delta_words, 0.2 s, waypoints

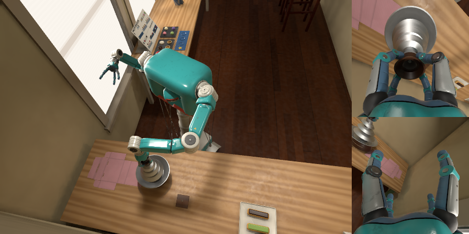R -631 1009 1073, -18 17 -97, -98 2 18, 126, tips 0 -73 123, 72 0 123, 0 72 123, -72 0 123. L -357 1163 491, 0 100 -2, 41 2 91, 38, tips 0 24 122, 26 0 122, 0 -27 123, -25 0 122. Base. Camera 1456, -12 82 56, 99 15 0

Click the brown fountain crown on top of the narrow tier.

R right 0 L away 1 tipaway 0 close 1t500502500i502500500m500498500r498500500 B500500500
